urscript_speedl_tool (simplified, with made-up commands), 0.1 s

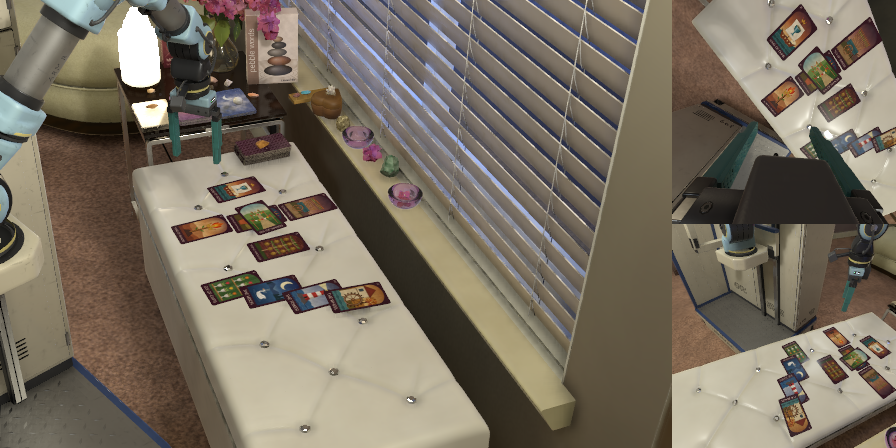R -250 1013 1666, 0 100 0, 95 0 -31, 76. Camera 1209, 2 58 82, 100 -3 0

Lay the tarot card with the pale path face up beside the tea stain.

speedl(in_tool([0.119, 0.135, 0.122, 0.03, 0.08, -0.71]), a=5)
rq_move(13)
